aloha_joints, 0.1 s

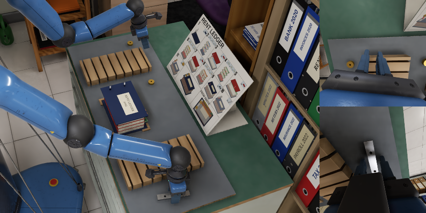R joints 5 42 38 0 -80 -15, 653 -268 25, 0 0 -100, 17 -99 0, 40. L joints 29 20 83 0 -89 159, 549 471 78, 22 12 -97, 15 -99 -9, 22. Torso joints 803. Base. Camera 532 -982 1309, 5 66 -75, 100 -1 5
[0.501, 0.352, 1.445, 0.002, -1.545, 2.777, 0.23, 0.091, 0.726, 0.670, -0.002, -1.395, -0.256, 0.42, 0.803, 0.000, 0.000, 0.000]

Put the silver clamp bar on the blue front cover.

[0.500, 0.352, 1.445, 0.002, -1.545, 2.778, 0.23, 0.090, 0.724, 0.676, -0.002, -1.396, -0.256, 0.00, 0.803, 0.000, 0.000, 0.000]
